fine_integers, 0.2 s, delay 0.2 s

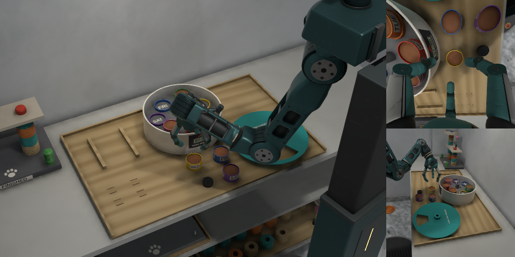R 425 130 126, 6 -12 -99, -57 81 -13, 67, tips 0 -42 152, 36 21 152, -36 21 152. Base. Camera -566 960 1333, 57 -48 -67, -64 -77 0
42473,13001,12571,-9426,29681,-2006,6658,0,-4181,15214,3591,2073,15201,-3594,2075,15212,0,0,0

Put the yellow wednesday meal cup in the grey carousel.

41794,13184,7695,-6529,30361,-2127,6741,0,-4127,15211,3621,2044,15194,-3606,2093,15208,-6,0,-6
